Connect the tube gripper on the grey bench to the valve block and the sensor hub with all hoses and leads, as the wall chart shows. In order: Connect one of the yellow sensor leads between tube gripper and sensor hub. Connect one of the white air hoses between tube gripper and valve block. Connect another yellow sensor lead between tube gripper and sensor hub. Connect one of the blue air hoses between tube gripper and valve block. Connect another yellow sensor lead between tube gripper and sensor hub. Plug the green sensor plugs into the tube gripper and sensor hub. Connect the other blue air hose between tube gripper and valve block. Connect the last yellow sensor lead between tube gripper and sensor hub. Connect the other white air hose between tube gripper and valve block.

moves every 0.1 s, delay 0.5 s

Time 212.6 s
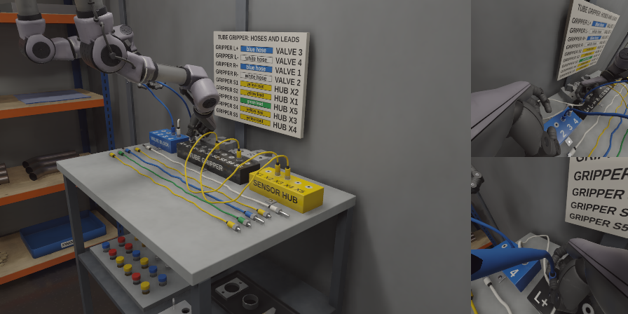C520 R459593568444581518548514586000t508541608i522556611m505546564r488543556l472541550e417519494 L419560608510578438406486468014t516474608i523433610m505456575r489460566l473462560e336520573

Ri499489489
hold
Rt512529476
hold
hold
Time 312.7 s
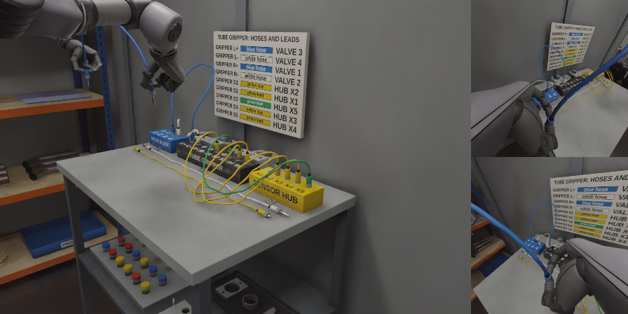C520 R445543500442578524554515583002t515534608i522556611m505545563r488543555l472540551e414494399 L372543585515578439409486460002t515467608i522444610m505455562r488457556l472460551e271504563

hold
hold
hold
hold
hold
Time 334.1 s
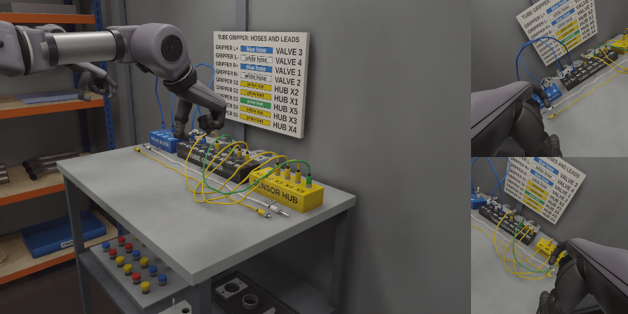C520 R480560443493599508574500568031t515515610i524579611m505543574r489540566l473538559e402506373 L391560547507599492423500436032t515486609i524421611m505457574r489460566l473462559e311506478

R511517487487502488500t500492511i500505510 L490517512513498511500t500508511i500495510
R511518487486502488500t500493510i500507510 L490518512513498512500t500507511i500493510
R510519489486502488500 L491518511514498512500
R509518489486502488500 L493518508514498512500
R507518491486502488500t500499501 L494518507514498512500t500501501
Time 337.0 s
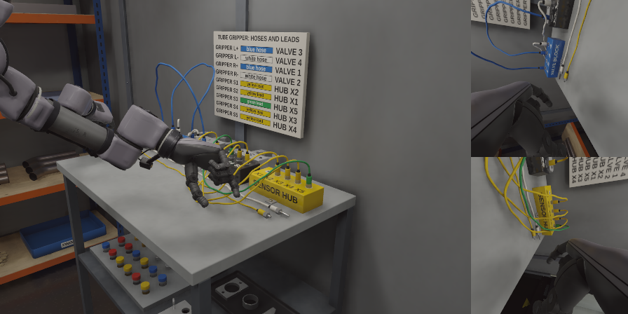C520 R493587429547567442580497561047t515504623i524588624m505543574r489540566l473538559e399514396 L381587559449567554429503429046t515496623i524412624m505457574r489460566l473462559e335514471

R516510527 L529510512
R500512519 L519511497
R489512513 L511511487
R489507513500499500500 L511508487
R491505512 L510505489
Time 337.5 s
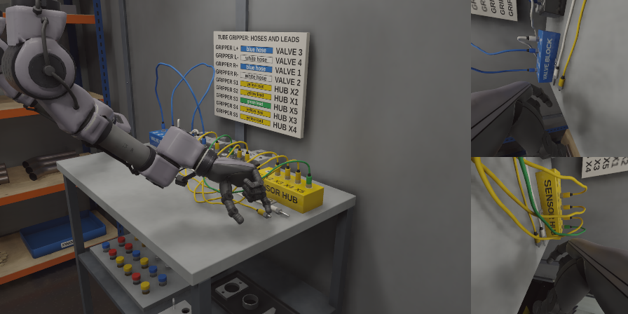C520 R513600437547566442580496560047t515504623i524588624m505543574r489540566l473538559e422521407 L392600576449566555429503429046t515496623i524412624m505457574r489460566l473462559e349521492

R490506508 L507505490
R490503501 L502504491
R489501495t500502498i500498498 L496501492t500499498i500502498
R491498493t501505493i500495493 L494498493t501495493i500505493
R494496495t500508489i499492489 L495496497t501492489i500508489
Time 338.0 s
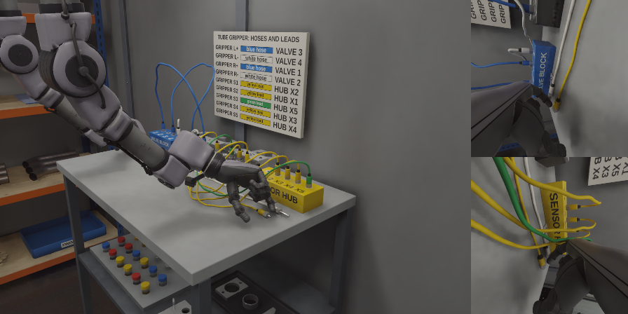C520 R514605448548566442579496561047t515504623i524588624m505543574r489540566l473538559e429521417 L403606576449566554429503429046t515496623i524412624m505457574r489460566l473462559e360521497

R499496499501501499500t500509488i499491488 L499496501501499499500t500491488i499509489
R503498501502502497500t500510492i499491493 L501498503503498498500t500490492i500509493
R505499502503502497500t500510496i499491497 L503499504503498497500t500490496i499509497
R506500503503501497500t500507499i500496499 L503500504503498497500i500503499
R505501503502502496500t500504499i499495498m500500499 L503500505503498497500t500495499i500504499m500500499r500500499
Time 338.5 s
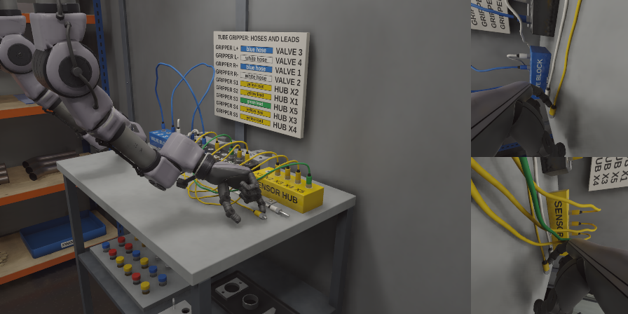C520 R509606448548566442579496561042t515507620i524585621m505543574r489540566l473538559e425521417 L403607571449567554429503429042t515493621i524415621m505457574r489460566l473462559e360521494

R505501502502502496500t500499500i500499500m500501500 L504500505503498497500t500501500i500501500m500500501r500500501
R504500503503502497500t500501500i500497500m500500501 L503501505503499497500t500499500i500504500r500500501
R505500502503502497500t500502500i500498501m500500501 L502502504503499497500t500498500
R505501503502502497500i500497499m500500499 L503500505503498497500t500498499i500503499m500500499r500500499
R505501502502502497500t501508498i500492497m500500497r500500498l500500498 L504500504503498497500t500492498i499508497m500500497r500500497l500500498
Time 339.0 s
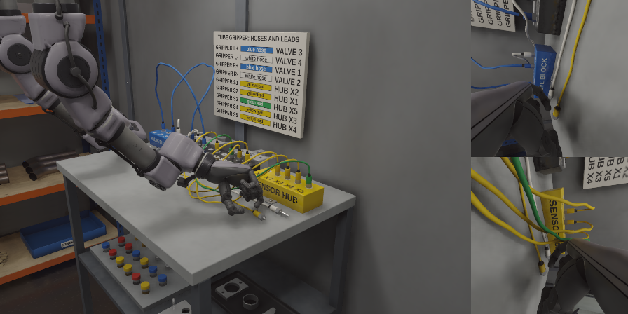C520 R510606449549567444580491559020t515522608i523571610m505543574r489540566l473538559e426521417 L404606572450566556432509428020t516478609i523429610m505457574r489460566l473462559e361521495

R505501502502502496500t500501500i500500501m500499500r500500501l500500501 L503501503503498497500t500499500i500500501m500500499r500499500l500500501
R504501502502502497500t500502500i500498500m500499500r500500501l500499500 L503501504503498498500t500498500i500502500r500499500l500501500
R503500502502501498500t499497501i500504502m500500501l500500501 Lt500503501i501496502m500500501r500500501l500500501
Rm500501501 Lm500500501
hold
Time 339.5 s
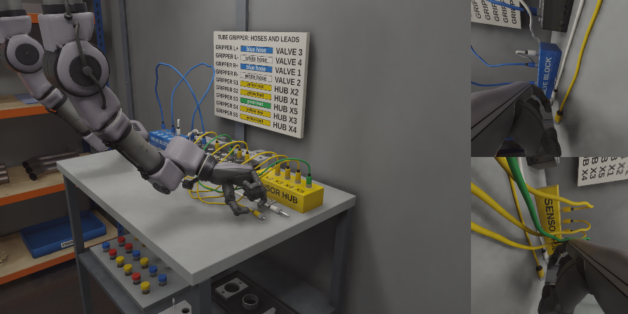C520 R513606450551566445582483555016t516525608i523567609m505544574r489540566l473538559e430521419 L406606575452566558435517426015t516475608i523433609m505457575r489460566l473462559e363521499

L500500500500500499500i500499500
hold
hold
R500502501499505501500 L499502500500497500500
R501505502499510501500 L499505500500494501500
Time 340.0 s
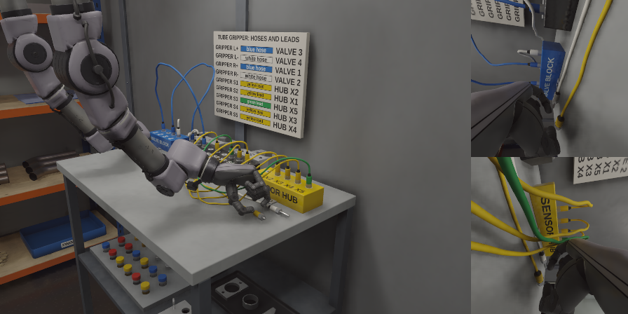C520 R515606451553565446582477552014t515526608i523566610m505543574r489540566l473537559e433521421 L407606577452565559437522425013t516474608i523434610m505457574r489460566l473462559e366521502

R502506504500509500500 L500506501500495501500
R501508501500505500500 L500508500499497500500
R499509499 L499509499
R500508500 L500508500
L501504501
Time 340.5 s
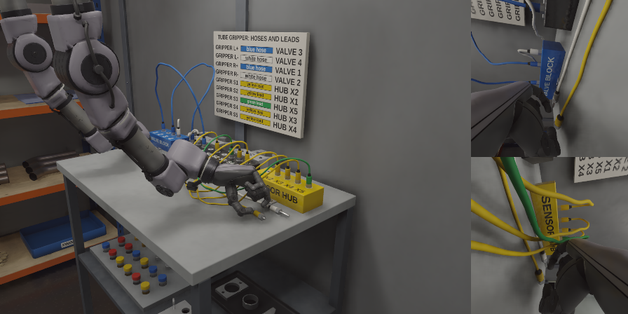C520 R514607450551565444584478550015t515526608i523567610m505544574r489540566l473538559e434521423 L407607576452565558439523424014t516474608i523433610m505457574r489460566l473462559e367521502

hold
Rt502500501
Rt502501501i500498500 Lt502498501i500502500
Rt502505501i500495500 Lt501495501i499505500
Ri500495500
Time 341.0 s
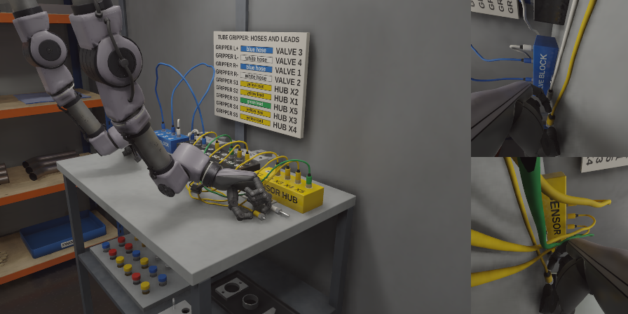C520 R515611451546565439588478543015t514526608i523567610m505544574r489540566l473538559e442519432 L407611576449565556443522421014t515474608i523433610m505457574r489460566l473462559e374519508

Ri500495499 Li500505500
Ri499495500 Li500505500
Rt501502500i499495500 Lt502499500i500505500
Rt501502500i499495500 Lt501498500i499505500
R499501499t501503500i499495500 Lt501496500i499505500
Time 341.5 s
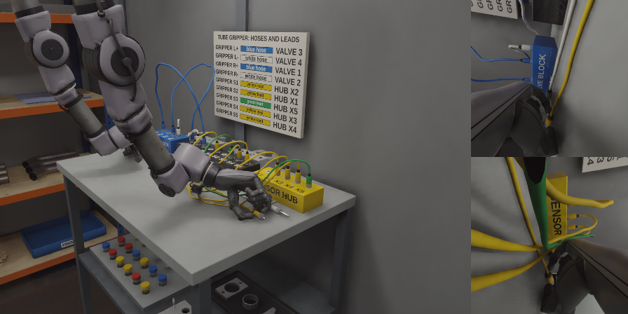C520 R515611451546565439588478543010t514528608i522564610m505544574r489540566l473538559e443518432 L407611576449566555443521421010t514471608i522436610m505457574r489460566l473462559e375519509

Rt501500499i500499499 Lt501501500i500501500
Rt501504498i500496498m500500499r500500499l500500499 Lt501498498i500503498m500500499
Rt501508497i499492496m500500497r500500497l500500497 Lt501494497i499506496m500500497r500500497l500500498
Rt501509497i499491496 Lt501492496i499508495
Rm500500497r500500497l500500498 Lm500500497r500500497l500500497
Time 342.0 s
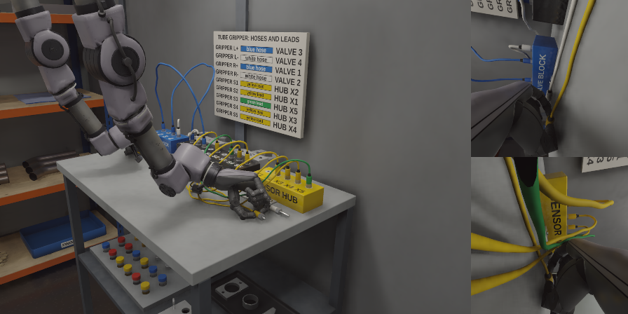C520 R515611452546565440588478543004t515532609i522557610m505544574r489540566l473538559e443518432 L407611577449566555443522421004t515468609i522443610m505457574r489460566l473462559e375519509

Ri499491495m500500497r500500497l500500498 Lt501495499i499506498m500500497r500500497
Rt502509497m500500497l500500498 Lt502494499i500507497m500500497l500500498
Rm500500497r500500497l500500498 Lt502493498m500500497r500500497l500500498
Lt502492497i500508495m500500497r500499497l500500498
R499500499t502510496i499489494m500500497r500501497l500501498 L499500499t501491496i499510494m500500497l500499498
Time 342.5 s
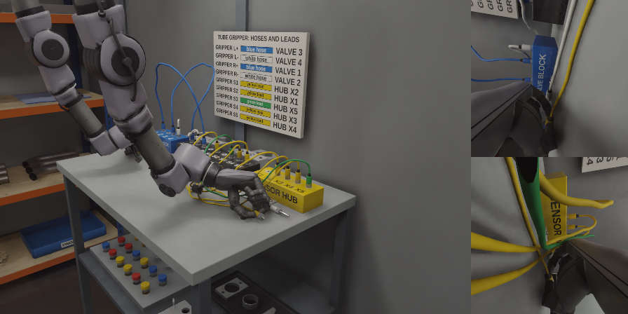C520 R515611451546565440588478543002t514533608i522556610m505544572r489540563l473538557e443518432 L407611577449566555443522421002t515467607i522444609m505457571r489460563l473462558e375519509

R498492499t503513494i499487492m500500497l500501498 L498492498t502488495i499512493m500500497r500499498l500499498
R494483497500500501500t503512495i499488493m500500497r500501498l500501498 L496483495t502489496i499511494r500499498l500499498
R483480488502498502500t503511496i499489494m500501497r500501498 L486480486498502498500t502494498i499507496m500499498l500499498
R473483478504495503500t503512495i499488493r500501499l500501499 L475482477497504497500t502492497i499509494r500499499
R464488470505494504500t503513494i499486491r500501499 L465487469496505496500t502491496i499510493m500499499l500499499
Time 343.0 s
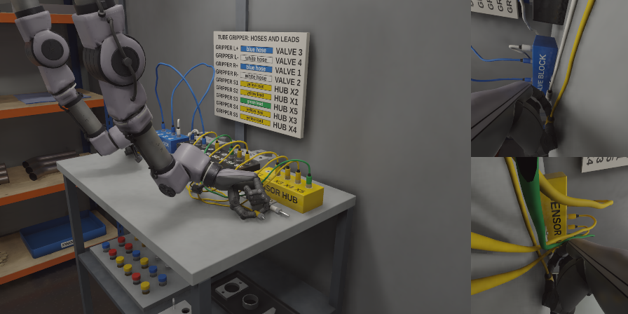C520 R515611452546565440588478543002t514533608i522556610m505544567r489540559l473538554e443518432 L407611577449566555443522421002t515467608i522444610m505456566r488459558l473462554e374519509

R462490467506493505500t503514493l500501499 L462491467494506494500t502490496i499511493
R460490467508492506500 L461491466493507493500t503488495i499512492
R461490468509492507500i499485491 L463490467492507493500i499513491
R470486477510493509500 L473486473489506492500
R480482488510493511500 L485482481487506491500
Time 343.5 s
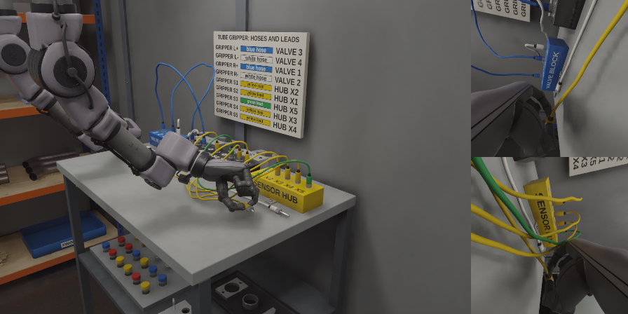C520 R506603445545570444587480546002t514534608i522556611m505545563r488542556l472539551e424521417 L399603569453570554441520422002t514466608i522444610m505455563r488458556l472461551e358521492

R489479498511494513500 L496479490487506491500
R494479502511495513500 L501479494486505491500
R497480505511496512500 L504480496486504491500
R498481505510496512500 L504481496487504492500
R497480505509496512500 L505480496487504493500
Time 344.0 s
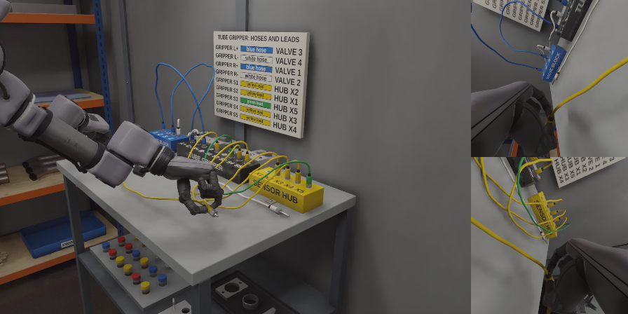C520 R486597430540584463583484554001t513534608i522555611m505545563r488543555l472540551e401514392 L382597552470584545434516427002t514466608i522444610m505455563r488457556l472460551e331514473

R496478507510495513500 L507478496485505493500
R496477508510494515500 L508477495484506493500
R497475510510494516500 L509475494484506492500
R497474511509495515500 L510474495483505493500
R497473511509495515500 L510474496483506494500
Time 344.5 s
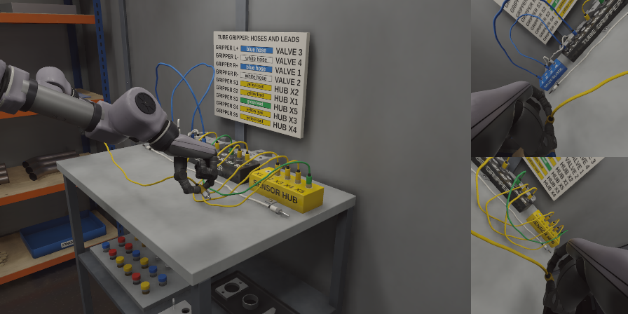C520 R483586433521597485580492560001t513534608i522555611m505545563r488543555l472540551e393508386 L383586548489597524429509430002t514466608i522444610m505455563r488457556l472460551e324508465

R498473512509494516500 L511472497483506494500
R499472512508494516500 L512472495483506494500
R499471512508494517500 L512472496483506494500
R498471513508494517500 L512471497482506495500
R498472512508495517500 L513471497482506495500
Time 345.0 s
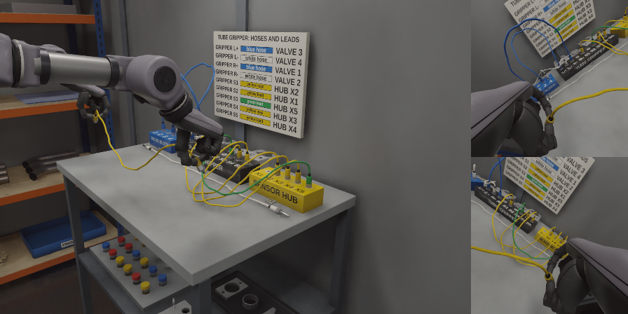C520 R480572439495600504574501567001t513534608i522555611m505545563r488543555l472540551e399506375 L389572544504600495423500436002t514466608i522444610m505455563r488457556l472460551e316507471

R499472513508495517500 L512472497482505495500
R500472512508495516500 L512473496483505495500
R500472513508495516500 L512472497483505494500
R500481509506497511500 L508481499488503496500
R501493503502499505500 L503493502495501499500
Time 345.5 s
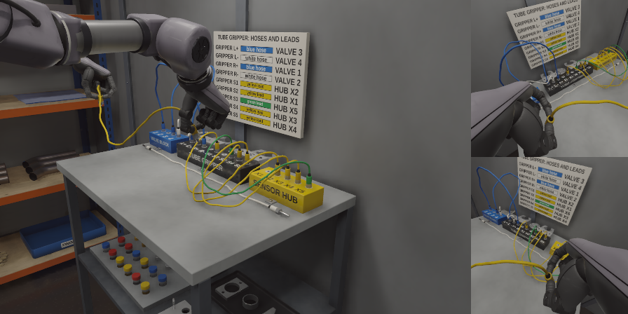C520 R477556446465592517564510577001t512534608i522555611m505545563r488543555l472540551e422502360 L396556540512592464415491448002t514466608i522444610m505455563r488457556l472460551e305505494

Rt505511495i499488491 L500500501498500500500t503491496i499511492
Rt505507497i500492494 Lt503495498i500508495
Rt505506498i500492495 Lt502496499i499507496
R501500500
Rt502507497
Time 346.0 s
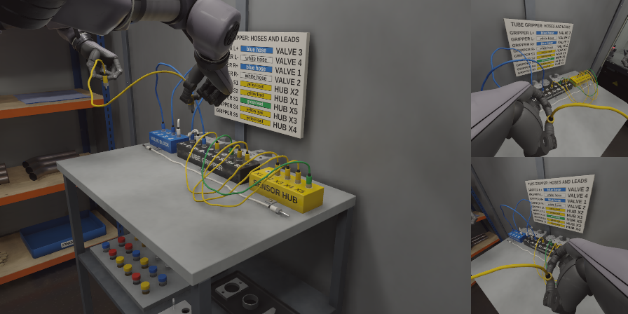C520 R475543452442578523553514583001t512534608i522555611m505545563r488543555l472540551e447490351 L402543537515579440410486459002t514466608i522444610m505455563r488457556l472460551e299497520

R501501501 L501501501
hold
hold
hold
hold
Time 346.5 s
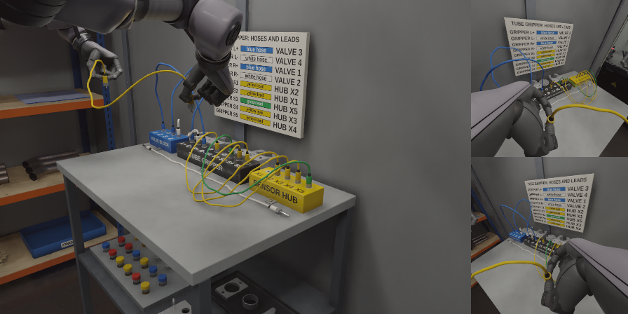C520 R475543452442578523553515583002t515533609i522555611m505545563r488543555l472540551e448490351 L402543537515578439410486459003t515467608i522444610m505455563r488457556l472460551e299496521

hold
hold
hold
hold
B501492500
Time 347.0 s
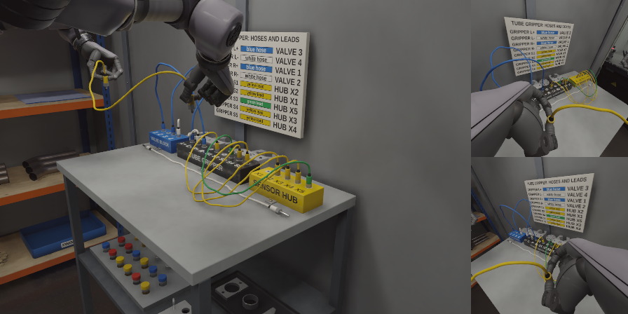C520 R475543452442578523553515583002t514533608i522555611m505545563r488543555l472540551e448491352 L402543537515578439410486459003t515467608i522444610m505455563r488457556l472460551e299497521

B503478500
B506463499
B507452499
B508449499
B507454499
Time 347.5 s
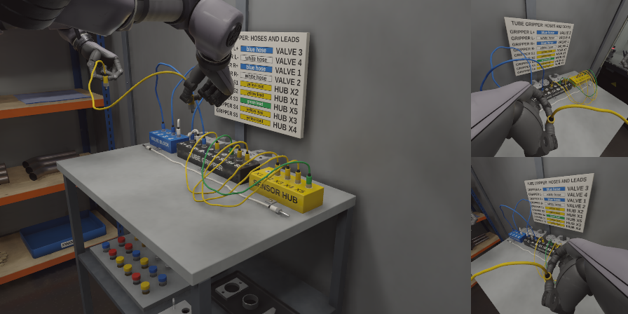C520 R476543452442578523553515583002t514533608i522555611m505545563r488543555l472540551e448491352 L402543537515578440410486459003t515467608i522444610m505455563r488457556l472460551e299497521

B505465499
B502481499
B505495500
B517501500
B532502500
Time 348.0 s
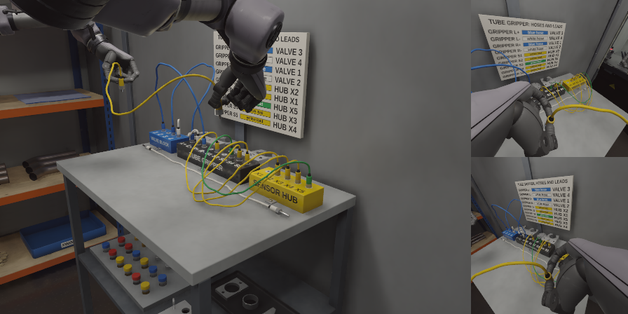C520 R493543437442578523554515583002t514533608i522555611m505545563r488543555l472540551e463491338 L420543522515578439410486460003t515467608i522444610m505455563r488457556l472460551e315497508

B542501500
B544500500
B534499499
B517499499
hold
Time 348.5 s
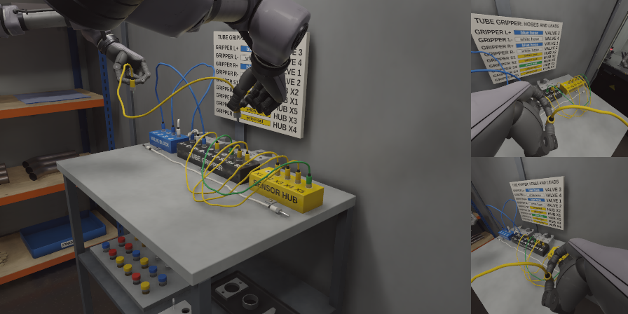C520 R502543435442578524554515583002t514533608i522555611m505545563r488543555l472540551e473491333 L429543520514578439410485460003t515467608i522444610m505455563r488457556l472460551e325497503

hold
hold
hold
hold
hold
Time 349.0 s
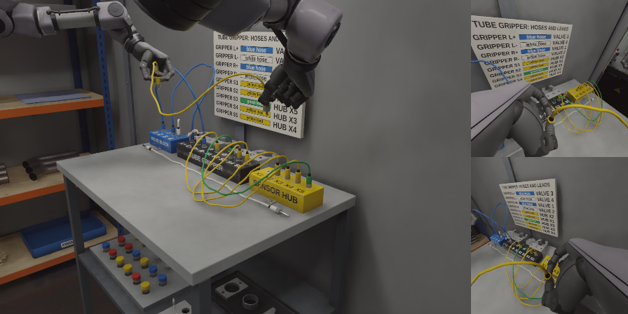C520 R516543447442578524554515583002t514533608i522555611m505545563r488543555l472540551e487491346 L443543532514578439409486460003t515467608i522444610m505455563r488457556l472460551e339497516

R504501520501497501500 L520501502499502500500
R508503541502495503500t501507498i500493496 L540502504497505499500
R510501552502494503500t501509497i499492495 L549501505496507498500t501493497i499507495
R508501551502493503500t501510496i499490494 L548502504496507499500t501492497i499509494
R508502549502493504500t502511495i499489493 L547502503497506499500t502490496i499510493
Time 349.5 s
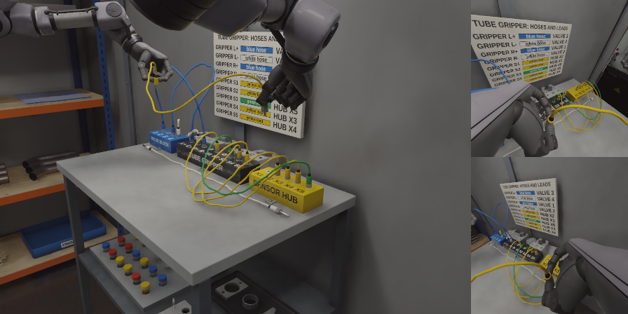C520 R515543446442578524554515583002t514533608i522555611m505545563r488543555l472540551e486491345 L442543531514578439410486460003t515467608i522444610m505455563r488457556l472460551e339497515

R509504549502493503500t503512494i499488492 L548503503497506499500t502489496i499511493
R508509548502494503500t504513494i499487491 L546509503497506499500t503488495i499512492
R507516546502494503500t504514494i499486491 L544517503497505499500i499513491
R506527537501495502500 L536527502498504500500t503488495
R504537528501497501500 L527536501499503500500
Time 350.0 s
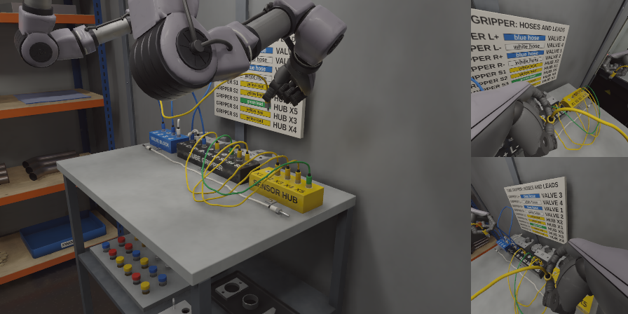C520 R518544468435574520545515588002t513534608i522555611m505545563r488543555l472540551e480515377 L463544533510574434406485470002t514467608i522444610m505455563r488457556l472460551e369516507

R502544518 L518543500
R501547511 L511547500
R501550508 L507550500
R501548506 L505548500
R501538504 L504538500
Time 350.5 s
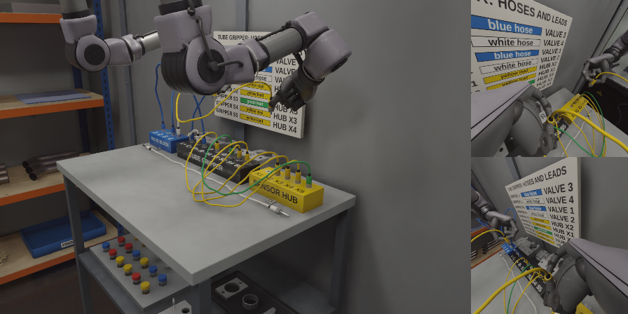C520 R522554492429569515533514593001t512534608i522555611m505545563r488543555l472540551e483520413 L486554534504570429403485481002t514467608i522444610m505455563r488457556l472460551e402520506

R501527501 L502527500
R501519500 L500520500
R500515499 L500515501t503486494i499513492
R501513500t505510496i499489493 L500513501t502490496i499510495
R501513500t504506498i499492495 L500512501t502494498i499507497
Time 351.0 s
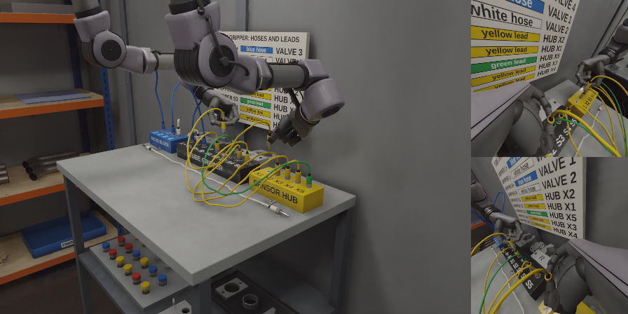C520 R522579498428568515532514594001t512535608i522556611m505545563r488543555l472540551e487518423 L491579534503569428403485481002t514467608i522444610m505455563r488457556l472460551e412518509

L500507501t502493498
R500502499t503508497 Lt502492497i499508495
Rt502510496i499490494 L500501500t502491496i499509494
Rt502511495i499489493 Lt502489495i499511493
Rt503512494i499487492 Lt502488495i499512493
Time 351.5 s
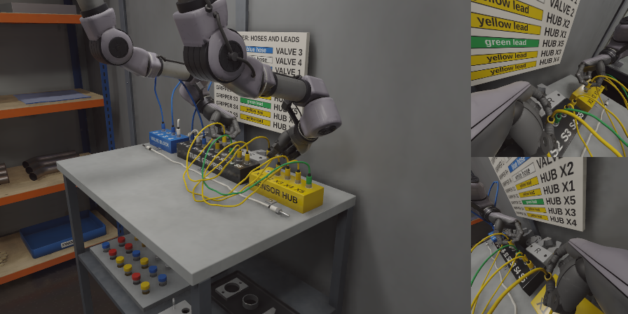C520 R522589498429569515533514593001t513534608i522556611m505545563r488543555l472540551e491516427 L492589533504570428403485481002t514467608i522445610m505455563r488457556l472460551e416517512

Rt503514494i499486491 Lt503487494i499513492
Rt503515493i499485490 Lt503485493i499514491
hold
hold
hold
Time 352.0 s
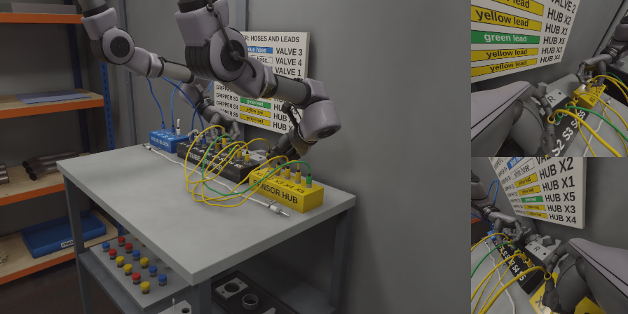C520 R522590498429569515533514593002t514534608i522555611m505545563r488543555l472540551e491516427 L492590534504570429403485481002t514467608i522445610m505455563r488457556l472460551e417516513

hold
R500501501
R501503501499500501500 L500502500
R501505501498499502500 L500504500499501500500
R500506501498499503500 L500505500
